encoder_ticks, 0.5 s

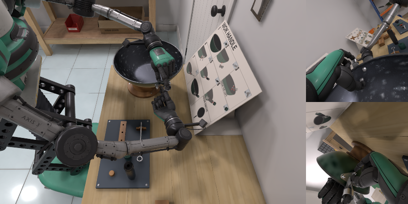R joints 43 31 -45 44 139 -88 69, 516 -141 110, -3 83 55, -3 55 -83, 5, tips 16 32 125, 15 61 125, 7 44 74, -10 41 66, -22 40 59. L joints 69 18 -79 71 124 -37 -66, 516 -145 144, 4 -50 -87, -7 86 -50, 44, tips 15 -9 124, 15 -92 125, 6 -45 63, -10 -43 56, -22 -42 51. Torso joints 304. Base. Camera 341 -603 646, 17 60 -78, 96 -29 -1
2537,2402,1537,2550,3624,1045,2833,5,16,32,125,15,61,125,7,44,74,-10,41,66,-22,40,59,2830,2249,1155,2853,3457,1625,1300,44,15,-9,124,15,-92,125,6,-45,63,-10,-43,56,-22,-42,51,304,0,0,2048

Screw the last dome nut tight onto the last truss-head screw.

2537,2402,1537,2549,3624,1044,2833,0,6,40,124,25,53,125,7,44,74,-10,41,65,-21,40,60,2827,2248,1157,2852,3458,1624,1295,29,17,-27,123,16,-78,126,6,-44,63,-11,-43,55,-21,-41,51,304,0,0,2048
